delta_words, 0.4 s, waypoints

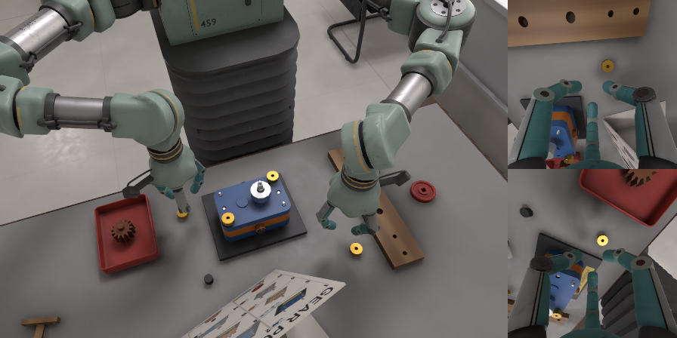R -177 662 422, 1 100 0, -25 0 97, 37, tips 0 -26 147, 23 13 146, -23 14 146. L 151 674 362, 0 100 0, 69 0 -72, 37, tips 0 26 146, 23 -14 147, -23 -13 147. Base. Camera 763, -4 80 59, 100 5 0

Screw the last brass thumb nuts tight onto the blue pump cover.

R left 22 down 34 away 11 ccw 19 close 1i500500500m501500499 L right 31 down 23 near 26 ccw 8 close 1t500500500i500500500m500501500 B500500500
